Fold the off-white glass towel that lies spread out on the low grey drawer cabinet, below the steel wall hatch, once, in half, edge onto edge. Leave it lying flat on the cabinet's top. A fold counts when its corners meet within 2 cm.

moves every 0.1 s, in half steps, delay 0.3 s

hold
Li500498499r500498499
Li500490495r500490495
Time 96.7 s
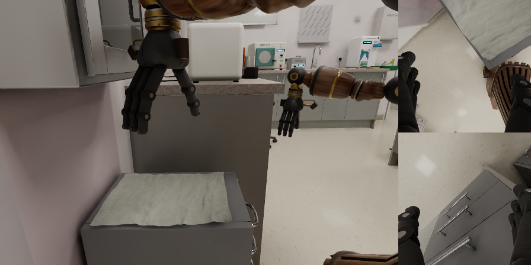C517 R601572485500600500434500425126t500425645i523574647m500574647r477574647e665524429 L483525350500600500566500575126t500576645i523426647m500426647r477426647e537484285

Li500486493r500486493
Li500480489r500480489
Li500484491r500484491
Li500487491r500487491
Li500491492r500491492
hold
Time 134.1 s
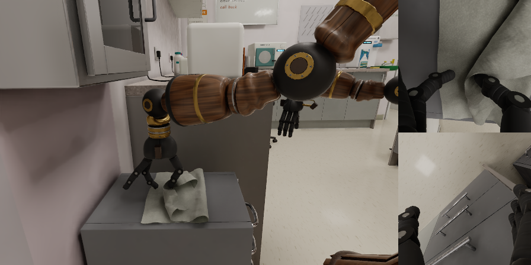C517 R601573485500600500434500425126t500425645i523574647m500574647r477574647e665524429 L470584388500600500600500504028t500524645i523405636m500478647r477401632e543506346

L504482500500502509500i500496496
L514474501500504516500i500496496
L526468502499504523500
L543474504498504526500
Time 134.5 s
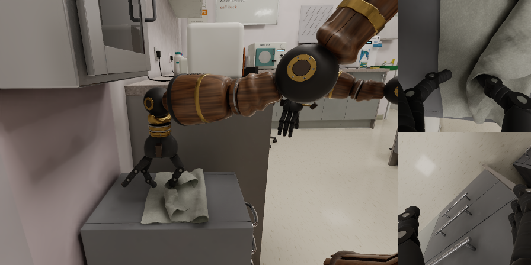C517 R601573486500600500434500425126t500425645i523574647m500574647r477574647e665524429 L471582389498600500600502504038t500528645i523401632m500473647r477398629e544507345

L550482504500504525500
L544492506499504519500
L529496503500502512500
L513498502501500506500
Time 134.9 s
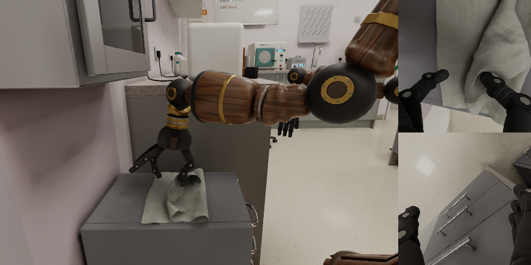C517 R601573485500600500434500425126t500425645i523574647m500574647r477574647e665524429 L477577389480598500598520501044t500531645i523398629m500470647r477398629e555515338

L503500501
hold
hold
hold
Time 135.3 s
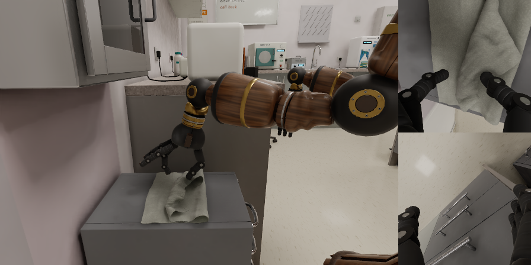C517 R601573485500600500434500425126t500425645i523574647m500574647r477574647e665524429 L482575390472596501596528500044t500531645i523398629m500470647r477398629e565519335

hold
hold
hold
hold
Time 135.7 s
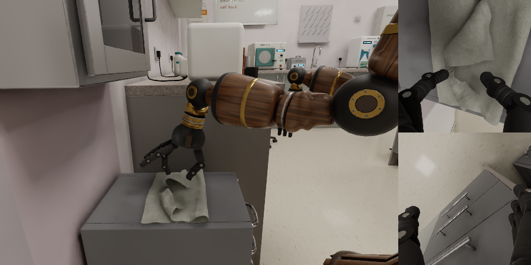C517 R601573485500600500434500425126t500425645i523574647m500574647r477574647e665524429 L482576390472596501596528500044t500532645i523398629m500470647r477398629e565519335

L504498500503500501500
L508500498508500502500
L511510494512500505500
L511520494515500506500
L508532498511500503500
L503538501
L493530508
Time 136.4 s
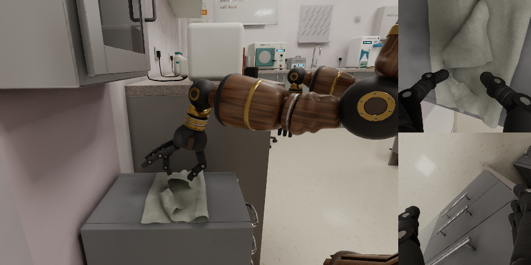C517 R601573485500600500434500425126t500425645i523574647m500574647r477574647e665524429 L484576389470595505596529501044t500532645i523398629m500470647r477398629e567520331

L484516516
L470504528
L458500536
L449498544
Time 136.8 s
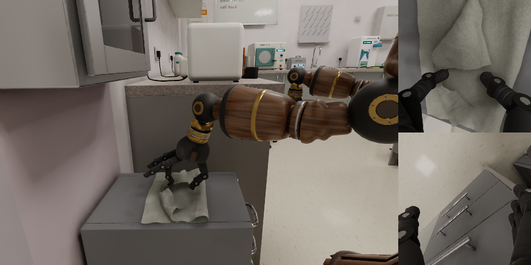C517 R601573485500600500434500425126t500425645i523574647m500574647r477574647e665524429 L484584390469595510595531503044t500532645i523398629m500470647r477398629e569520330

L444498551
L441496555
L440496553
L444492551
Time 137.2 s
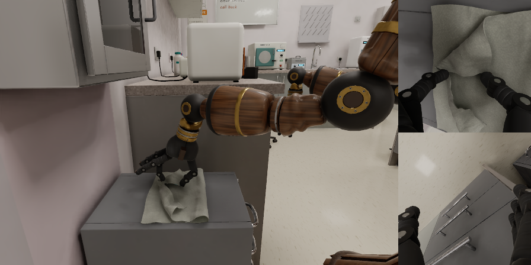C517 R601573485500600500434500425126t500425645i523574647m500574647r477574647e665524429 L475584397469595510595531503044t500532645i523398629m500470647r477398629e561517340

L448486547
L463472532
L482462512
L507466480498500501500
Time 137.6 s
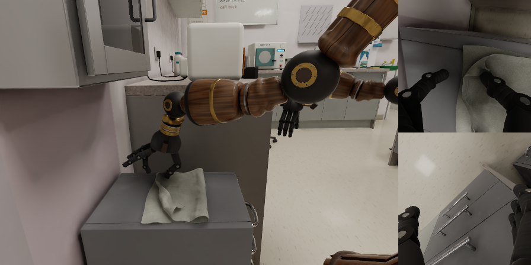C517 R601573485500600500434500425126t500425645i523574647m500574647r477574647e665524429 L462584410469595510595530503044t500532645i523398629m500470647r477398629e548507356

L529474452
L547488431496500500500
L554496420493500499500
L557500416493500499500
